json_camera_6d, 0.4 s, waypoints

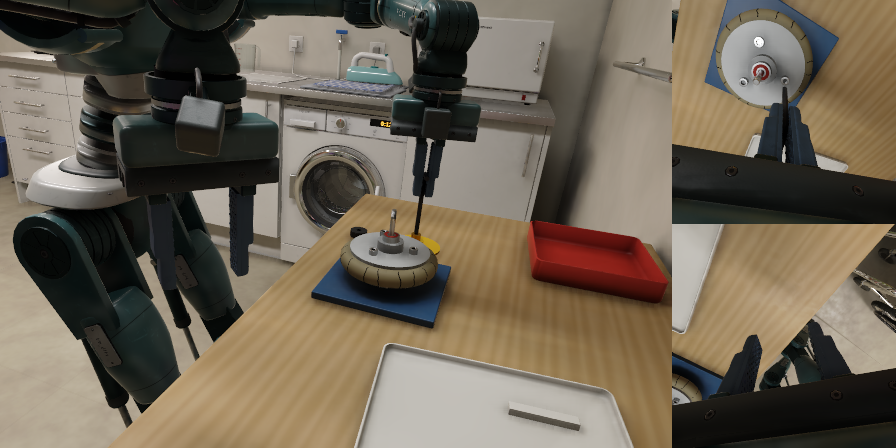R -109 34 392, -7 92 38, -87 13 -48, 49. L 123 -52 665, -7 92 38, 99 10 -6, 5. Base. Camera 371, 6 -92 -38
{"right": {"position": [-0.109, 0.034, 0.392], "rotation": [0.491, 0.365, -0.791, -0.868, 0.133, -0.478], "gripper": 0.049}, "left": {"position": [0.123, -0.052, 0.665], "rotation": [0.095, -0.370, 0.924, 0.993, 0.103, -0.061], "gripper": 0.005}, "base": [0.000, 0.000, 0.000]}

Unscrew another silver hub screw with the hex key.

{"right": {"position": [-0.109, 0.034, 0.392], "rotation": [0.491, 0.365, -0.791, -0.868, 0.133, -0.478], "gripper": 0.049}, "left": {"position": [0.120, -0.053, 0.666], "rotation": [0.852, -0.144, 0.503, 0.518, 0.357, -0.777], "gripper": 0.000}, "base": [0.000, 0.000, 0.000]}
